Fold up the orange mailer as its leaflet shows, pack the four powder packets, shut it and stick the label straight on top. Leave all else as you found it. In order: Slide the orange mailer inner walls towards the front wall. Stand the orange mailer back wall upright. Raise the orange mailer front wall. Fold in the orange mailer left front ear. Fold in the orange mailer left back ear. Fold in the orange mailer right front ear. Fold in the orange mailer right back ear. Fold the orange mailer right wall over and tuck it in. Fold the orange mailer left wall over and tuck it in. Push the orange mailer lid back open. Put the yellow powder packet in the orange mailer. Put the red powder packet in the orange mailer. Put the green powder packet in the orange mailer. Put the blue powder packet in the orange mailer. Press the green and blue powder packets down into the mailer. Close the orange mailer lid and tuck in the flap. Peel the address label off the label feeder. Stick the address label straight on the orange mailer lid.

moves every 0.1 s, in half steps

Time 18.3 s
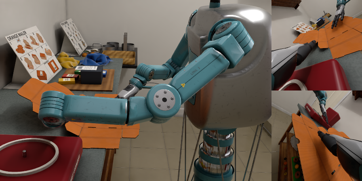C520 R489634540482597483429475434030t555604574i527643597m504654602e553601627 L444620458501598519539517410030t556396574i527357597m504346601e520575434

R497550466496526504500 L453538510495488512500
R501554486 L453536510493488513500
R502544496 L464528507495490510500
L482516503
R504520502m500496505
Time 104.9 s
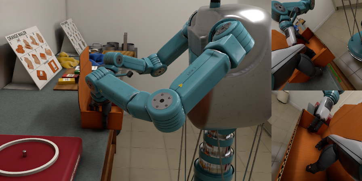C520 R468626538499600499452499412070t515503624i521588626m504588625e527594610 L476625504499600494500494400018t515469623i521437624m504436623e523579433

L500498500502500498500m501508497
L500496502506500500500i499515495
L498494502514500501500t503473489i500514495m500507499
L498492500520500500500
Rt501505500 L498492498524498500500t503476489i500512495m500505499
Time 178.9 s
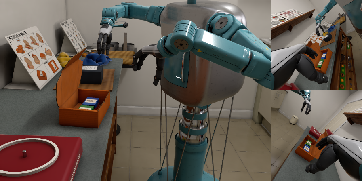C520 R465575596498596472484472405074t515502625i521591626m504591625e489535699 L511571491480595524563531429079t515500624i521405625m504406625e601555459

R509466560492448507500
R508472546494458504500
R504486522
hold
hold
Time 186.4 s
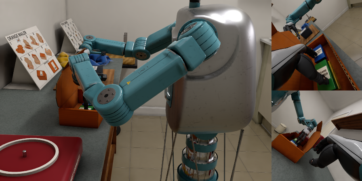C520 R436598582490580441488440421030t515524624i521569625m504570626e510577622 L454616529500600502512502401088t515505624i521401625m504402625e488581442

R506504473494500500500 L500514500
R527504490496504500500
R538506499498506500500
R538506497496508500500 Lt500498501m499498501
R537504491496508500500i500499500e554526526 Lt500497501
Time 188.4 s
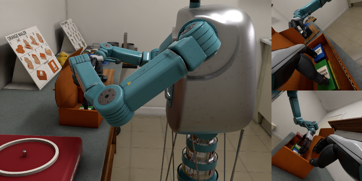C520 R451600571481575437480434428030t515524624i522569626m504570625e530590627 L454616529499600502512502401089t515505624i521401625m504401625e488581442

R475496538m500499500
R489500515
Lt500495501m500499501
L502512498500500498500
R504500502504500500500t500498500i500503500m500502500 L502508500t500493501i500503500m500502501
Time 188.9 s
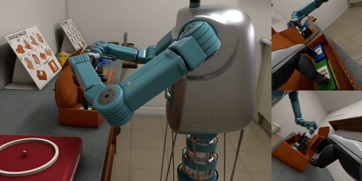C520 R448599577484576437482435426030t515524624i522569626m504569625e526587627 L454616529499600502512502401089t515505624i521401625m504400625e488581442

R537498505516504495500t500492500i500508500m500508500 L508478501t500495500i500504500m500505500
R569494507529508492500t500487500i500514500m500513500 L514442499t500496500i500504500
R582492498538510493500t500483500i500517500m500517500e569466565 L512420479508500501500m500504500
R575496480540510495500t500481500i500518499m500518500 L510426453514500501500
R546504446540508499500t500482500i499516499m500517500 L502442424520502500500
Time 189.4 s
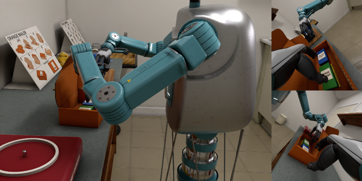C520 R463599577485591461473458413065t515507625i522587626m504587625e539581640 L456602525499600507512507401080t515500624i521406625m504405625e487577436

R516510419540506505500 L499454406526504502500
R499512404539506509500 L496460396528504502500
R497512404539506511500i500502500 L496462394528504502500
R491516412533506511500 L494462396530504502500
R484520421527504512500 L487458405532504502500
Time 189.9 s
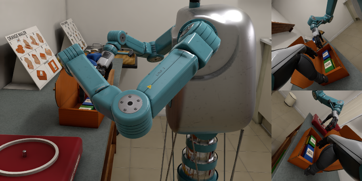C520 R464603555476597496470488405088t515495624i521598625m504598625e525583631 L455591499497595532508532406080t515500624i521406625m504405626e503574412

R479526431519504511500 L465448435536502503500
R473530442513502509500 L443436466542502505500
R470534448509502509500 L429432491545500507500
R470534450509502509500 L428434508543498507500
R479530466 L440448531537498507500e462516549
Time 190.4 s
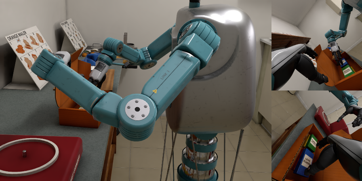C520 R457610540468594509468498405088t515495624i521598625m504598625e515587615 L441573492493576565505565424080t515500624i521406625m504405626e502577414

R489526483502500504500 L458464551527500508500
R496524496 L481486572513500509500
R498522500 L499504584503500508500
R498522500 L509512588498500506500
R496520502 L510512581498500506500
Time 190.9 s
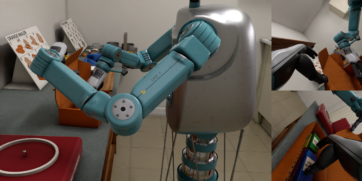C520 R455616537467594510468499405089t515495624i521598625m504598625e515590613 L436569509489567573500574432080t515500624i521406625m504405626e495581427

R498518502 L506508552
Rt501502500 L501506518500498502500
L498504502
Ri502499501
Rt502503501
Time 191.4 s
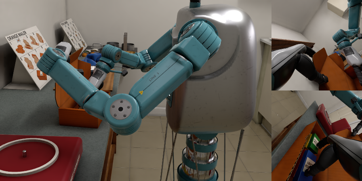C520 R455616537466594509468498405090t514493624i520599625m504598625e515590613 L437571518487568573498573432080t515500624i521406625m504405626e495582430

Rt502504501
hold
Rt502504501i502499500 L496500498
Rt502505501
Rt503505501i503499500
L498502500
Rt503505501
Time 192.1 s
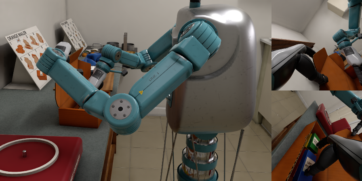C520 R455616537466594509468498405090t515494624i521599625m504598625e515590613 L437571517487567573499573432080t515500624i521406625m504405626e494582430

Rt503506501 L500504504499502508500
L505504508496502522500
L509506511493504533500
Rt503506502i502498501 L511508509491504537500e505500492
Ri502497501 L511508507493502539500
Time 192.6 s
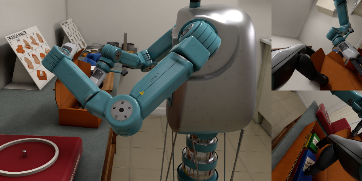C520 R455616537466594509468498405090t515494624i521599625m504598625e515590613 L439572519472566570480567428080t517501624i521406625m504405626e495583429

Rt503507502 L512510503493502539500
L512510503493504539500t497500500
L510512503493504539500
Rt503507501i502497500 L510520503495504539500t495500500
L510530501499506536500t493500500i502499500
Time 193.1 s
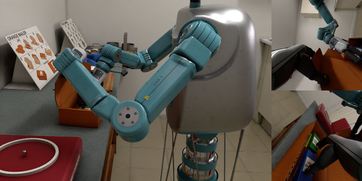C520 R455616537466594509468498405089t515494624i521599625m504598625e515590613 L442574519452556567457552426079t519500625i519407625m504405626e500586427

L508540501498506530500
Rt503508501 L506546506492500523500t492502499i503499500
L503548510483490515500t493504499i504499500
Ri502496501 L499548512476480506500
L495536510480480502500t497504500i503501501
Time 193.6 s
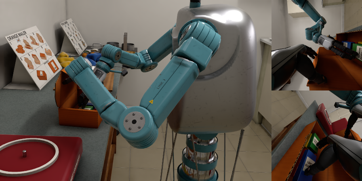C520 R455616537466593510467498405089t515495624i521599625m504598625e515590613 L443583520440554559456538419080t512500624i521404625m504405626e505589425

L494520506t499503500
Ri502495502 Lt500502500i502503501
Lt503498501i500504501
Lt504492501i499507501m501502500
Rt504508501i502495501 L496498496504506498500t504485501i499511501m501505500
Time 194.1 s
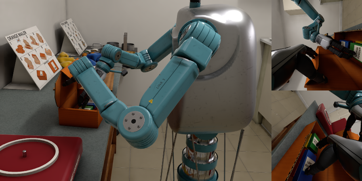C520 R455616537466593509468498405088t515496624i521599626m504598625e515590613 L443585521437556554458535416078t514499625i521405626m504406626e505589425

L495482490514518499500t503482501i499513501m500506500
L491464489517520493500t501488500i499511500
Rt504506502 L487452493517514481500t500496500i500506500m500503500
L486454495512506469500t499504499
L486468497507500463500t499503499i501503500m500503500e474476502
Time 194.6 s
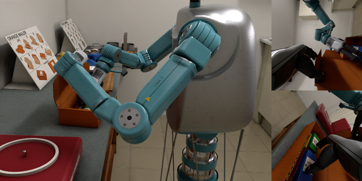C520 R454616537466593509468498405086t515497625i521598626m504598625e515590613 L442575519453556568457553427059t515487625i521415626m504412626e501587427

Rt504504501 L486480499505498461500t500509500i500495500m500496500
L486486499505498461500t500511499i500491499m500495500
Rt504503500 L487488487505498465500t500511499i500490499m500493499
L491492483504498480500t500507499
Li500498500m500498500
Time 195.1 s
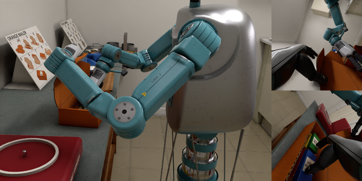C520 R454616537466593509468498405086t515497625i521598626m504598625e515589613 L440572517468564570473565429079t515500624i521406625m504406625e497583427

Rt504503500i501496500
R498502500500500500500t505502500
hold
hold
Rt502501501
Ri500499501
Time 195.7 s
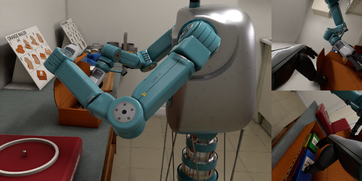C520 R454616537465593510468498405085t517497624i522595625m504598625e515589613 L440572517468564570473565429080t515500624i521406625m504406625e497583427

Rt501501501i500500501
Rt501500500i499501500
L499498486500500498500
Rt500499500i499502500 L495494456500500496500
Ri500502500 L491490433500500496500
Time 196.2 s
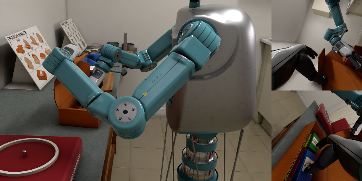C520 R454616537466593510468498405085t517497625i521596626m504598625e515589613 L439571513469564570474565429080t515500624i521406625m504406625e498582425

Rt500499500i500502500 L488488425500500496500
Rt500499500 L490488425500498494500
Rt499499499 L490488425500498494500
L491490440500500496500
L496496470
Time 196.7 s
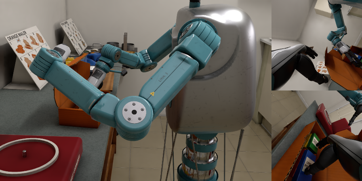C520 R454616537466593510468498405087t516496624i521598626m504598625e515589613 L437568494471565570478566429080t515500624i521406625m504406625e502579417

R500502502i500500499
L498500500
hold
hold
L488532481493502487500t500494500i500505500m500505500
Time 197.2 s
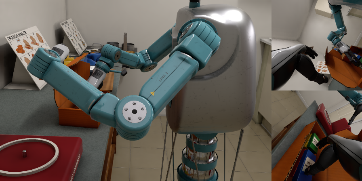C520 R454616537466593510468498405088t515495624i521598625m504598625e515589613 L436568493471565570478566429080t515500624i521406625m504406625e502578417

L475564462486504473500t500488500i500510500m500510500
L466578452483504467500t500487500i500511500m500512500e479482508
Rt500499501i500500501 L468578454483504467500t500488500i500511500m500512500e473480512
L469578456484504469500t500489500i500512500m500512500
L467576468484504471500t500490500i500512500m500512500
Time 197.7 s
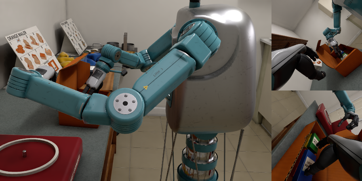C520 R454616537466593510468498405089t515494625i521598626m504598625e515590613 L430587482493579561492561421049t515485624i521421626m504421626e495575420

Rt500501500 L472558502490504479500t500491500i500507500m500505500
L479540540499504488500t500498500i500506500m500506500
L483528560506504496500t500498500
Rt501501499 L489520561508504499500m500502500
Ri501500500 L507512536504500502500t501491499i500506499m500503499
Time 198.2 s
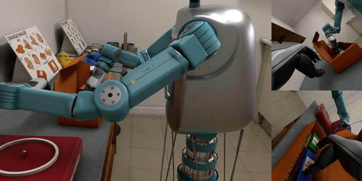C520 R454616537466593509468498405089t515495624i521598626m504598625e515590613 L425598490505579561495562421032t515478624i521430626m504430626e487574434

L527506508502496500500t501500500i500501500m500501500
L539502491502494500500t500499500i500499500
Ri500499499 L540502493504492500500m500499500
L540502501504490500500e547522456
L541500507504490500500
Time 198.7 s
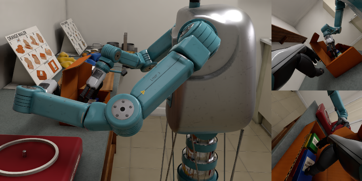C520 R454616537466593509468498405088t515495624i521598625m504598625e515590613 L433599491501578563500563422029t515476624i521432625m504431625e497581425

Rt500501501 L539500513504492500500
L536502519506492500500
Ri500500501 L532502526506492500500i501498500
L528502528504492502500
L523502532502492502500
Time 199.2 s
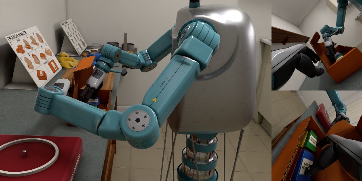C520 R454616537466593509468498405089t515495624i521598625m504598625e515590613 L442599496495575566506566425030t515475624i521431625m504431625e507586419

Rt501502500 L515502537502494500500
L509502539
L507502538
L504500524
L500500504i500499501
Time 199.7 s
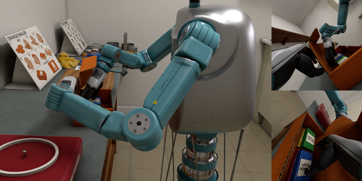C520 R454616537466593510468498405088t515495624i521598626m504598625e515590613 L445599505494575566508567426030t515475624i522430625m504431625e508588421

L492500471500502500500
Rt500502501 L482500443498504500500
L465498435496508500500
L457498441496512500500i500501499
L469498466496510500500
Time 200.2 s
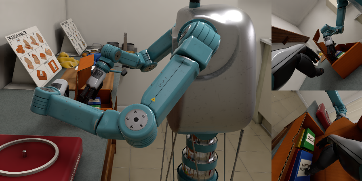C520 R454616537466593510468498405087t515496625i521598626m504598625e515590613 L439599493497576565503565424030t515475624i521430626m504431625e504585421

L487500489498504500500
Rt501501500
hold
L500500500
hold
L502500500e500494494
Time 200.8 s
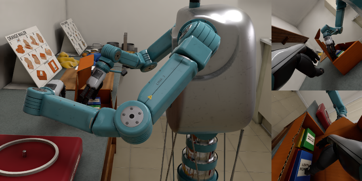C520 R454616537466593510468498405087t515496624i521598626m504598625e515590613 L437599491499576565502565424030t515475624i521430625m504431625e502584422

hold
hold
hold
R504500476509496509500 L482498499498502500500
R506498451516494519500 L462496497496504500500
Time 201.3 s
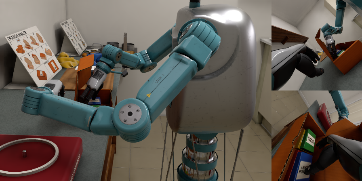C520 R455616534462591513470501405087t515496625i521598626m504598625e514590611 L435599491499577564501564423030t515475624i521430625m504431625e501582422

R498494450516494519500t501500500 L450494498496504498500
R489494465511496513500t500499500 L454494500496504498500
R482496481505502508500 L472494500496502500500
R477500494502510504500
R474500500500516500500
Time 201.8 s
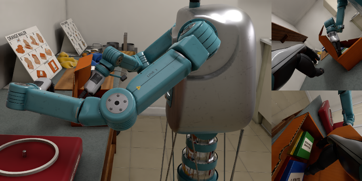C520 R451615528455587521467505406088t516495625i521598626m504598625e510590603 L428598491501578562500562422030t515475624i521430625m504431625e492578428

R474500500500516500500
R472500500500516500500
R476500504498514500500
R502496520493500492500
R531494538487484485500
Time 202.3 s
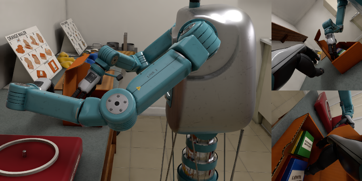C520 R448614530460589521460503408088t516495625i521598626m504598625e509590601 L427598491501579562500562421030t515475624i521430625m504431625e492578428

R546492547484476481500
R546494545484476481500
R528496528489484489500
hold
R502500500500500498500
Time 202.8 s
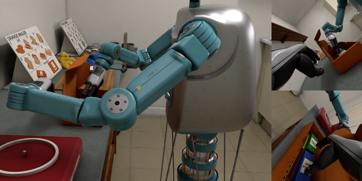C520 R455614537467594507473498404088t516495625i521598626m504598625e515588614 L427598491501579562500562421030t515475624i521430625m504431625e492578428

hold
L498500500
hold
hold
R504510502500498500500 L510502499500498500500
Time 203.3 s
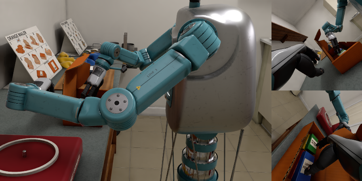C520 R455614537467594507473498404088t516495625i521598626m504598625e514588613 L427598491501579562500562421030t515475624i521430625m504431625e492578428

R506520502 L520502500
R508526503500496500500 L524502500500498500500
R506524504 L522502500500496500500
R506522504 L528504498502496500500
R504522504i502500500 L534504497502494500500
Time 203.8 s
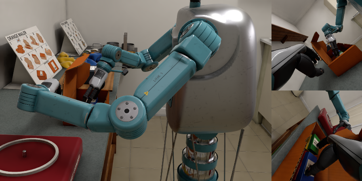C520 R457616537466594506475498403089t512494624i519598625m504598625e516589614 L434598491498578562502562422030t515475624i521430625m504431625e498581423

Rt503501500 L536504499502494500500
Ri503500500 L536504501504492500500
Rt505502500i504500500 L535504507504492500500e540508471
Ri504499500 L533504513504492500500
Rt506502501 L531504518504492500500i500500501
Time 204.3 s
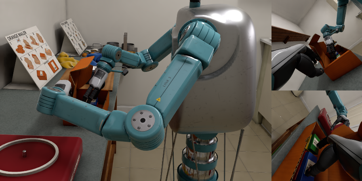C520 R457616537466594506475497403089t512494623i519599625m504598625e516589614 L443599492494577564508564423029t515475624i521432625m504431625e509584416

Ri505499501 L530504524504492500500
Rt507503501 L526504528504494502500
Rt507503501 L523502532504494502500
Rt507503501i505498500 L515502535504494500500i500497500
Rt507503501 L511502537502494500500
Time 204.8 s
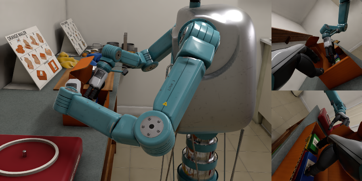C520 R457616537466594506475497403089t513494624i521599625m504598625e516589615 L449600500489575566513567427029t515475624i521433625m504431625e515587414

Rt508504501 L505502538i501496500
L503502536
Ri504497501 L500502526i500501500m500497501
Rt509505502 L496500506
L492500473500502500500m500496501
